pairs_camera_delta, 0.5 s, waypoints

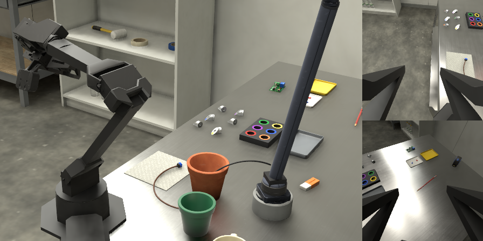R 652 -214 1560, -25 28 93, 90 -27 33, 66. L -291 -120 1414, 32 43 85, 86 25 -45, 48. Camera 807, 2 -90 -44

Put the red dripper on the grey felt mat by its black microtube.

R: position x=+1 y=-1 z=+0 rotation rx=+0.2 ry=+0.1 rz=+0.2 | L: position x=+186 y=+11 z=+28 rotation rx=-0.7 ry=+21.5 rz=+6.2 grip=-1
